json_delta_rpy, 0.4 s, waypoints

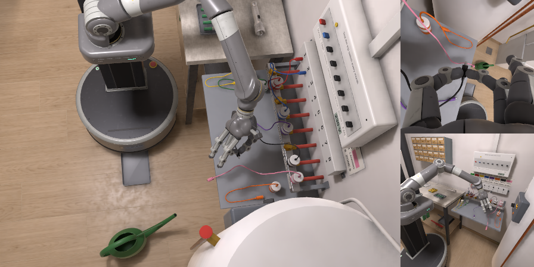R 586 464 168, 58 -12 -81, 24 -92 31, 4, tips 0 -21 162, 30 94 177, 0 7 161, -30 94 177. Base. Camera 955 191 1597, -30 9 -95, 11 99 6

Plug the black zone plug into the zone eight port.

{"arm": {"position": {"x": -15.4, "y": -28.5, "z": -71.5}, "rotation": {"roll": 9.6, "pitch": 3.9, "yaw": -24.3}, "grip": 0.00, "thumb": {"thumb_x": 0.0, "thumb_y": 12.8, "thumb_z": -8.1}, "index": {"index_x": 0.0, "index_y": -0.2, "index_z": 0.1}, "middle": {"middle_x": 0.0, "middle_y": -12.1, "middle_z": -7.0}, "ring": {"ring_x": 0.0, "ring_y": 0.2, "ring_z": -0.1}}}
